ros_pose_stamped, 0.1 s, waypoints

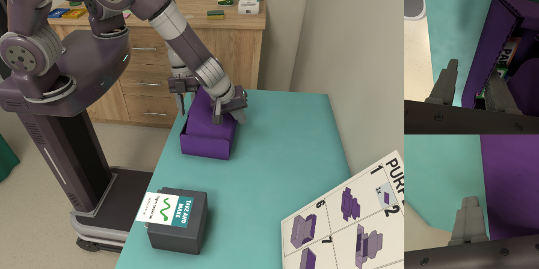R 552 -41 74, 41 30 -86, -91 4 -41, 0. L 375 -5 57, 14 -26 -96, 99 -1 15, 39. Base. Camera 572 -717 599, -16 73 -66, 98 18 -4
right_pose: {position: {x: 0.5517, y: -0.0409, z: 0.0735}, orientation: {x: -0.691, y: 0.674, z: -0.042, w: 0.258}}
right_gripper: {position: 0.0000}
left_pose: {position: {x: 0.3749, y: -0.0051, z: 0.0574}, orientation: {x: 0.710, y: 0.689, z: -0.039, w: 0.143}}
left_gripper: {position: 0.0388}
base: {forward: 0.0000, left: 0.0000, turn_left: 0.000}

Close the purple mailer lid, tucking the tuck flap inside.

right_pose: {position: {x: 0.5705, y: -0.0470, z: 0.0946}, orientation: {x: -0.680, y: 0.704, z: 0.032, w: 0.203}}
left_pose: {position: {x: 0.3752, y: -0.0051, z: 0.0570}, orientation: {x: 0.711, y: 0.688, z: -0.037, w: 0.142}}
left_gripper: {position: 0.0389}
base: {forward: -0.0005, left: 0.0009, turn_left: 0.000}
